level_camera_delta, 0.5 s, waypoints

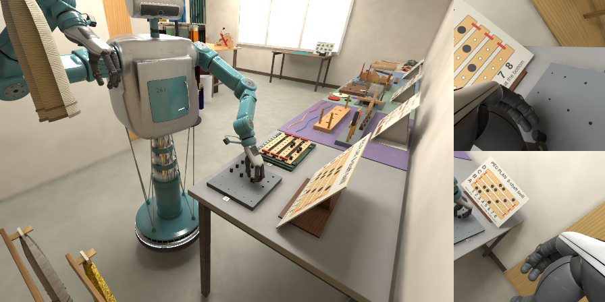R -328 163 638, 0 100 0, 88 0 -47, 33, tips 15 23 124, 24 71 125, 6 70 125. L 132 573 770, 0 100 0, -58 0 82, 25, tips 15 -27 124, 24 -66 125, 7 -67 125. Base. Camera 595, 2 50 86, 100 -4 0

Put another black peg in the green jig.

R500500500500500500499t500500500 L500504500500500500491t500495500i500504500m500505500 B500500500
